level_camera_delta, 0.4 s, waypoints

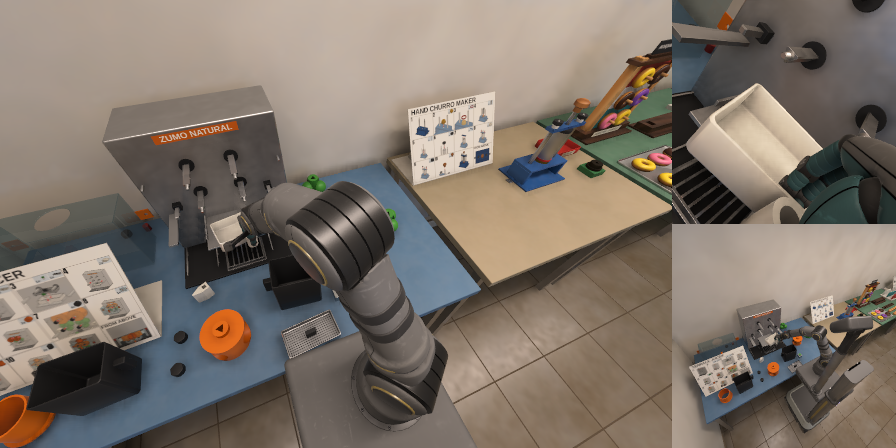R -235 587 437, -8 100 0, -53 -4 85, 24, tips 13 20 104, 17 57 105, 3 58 105. Base. Camera 784, 0 77 64, 100 0 0

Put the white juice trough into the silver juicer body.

R432524547505526496485t502520494i500486496m500493498 B500500500
